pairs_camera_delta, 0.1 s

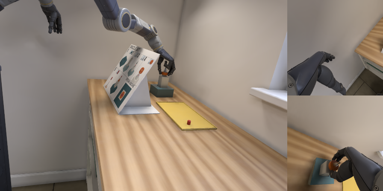R 121 -132 1160, -12 95 30, 99 11 3, 32, tips 14 24 124, 24 71 125, 6 70 126, -10 43 56, -22 42 51. L -467 -340 1064, -11 95 30, -1 30 -95, 96, tips 15 12 123, 21 -106 124, 4 -106 125, -13 -107 122, -28 -104 102. Base. Camera 1184, 12 -95 -30

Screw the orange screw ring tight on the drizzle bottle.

R: position x=+0 y=+0 z=-2 rotation rx=+2.2 ry=-18.5 rz=-5.9 grip=+7 thumb thumb_x=+0 thumb_y=-4 thumb_z=+0 index index_x=+0 index_y=+4 index_z=+0 middle middle_x=+0 middle_y=+4 middle_z=+0 ring ring_x=+0 ring_y=+0 ring_z=+0 little little_x=+1 little_y=-1 little_z=+1 | L: position x=+0 y=+0 z=-1 rotation rx=+0.1 ry=+0.0 rz=+0.0 | base forward=+0 left=+0 turn_left=+0.0
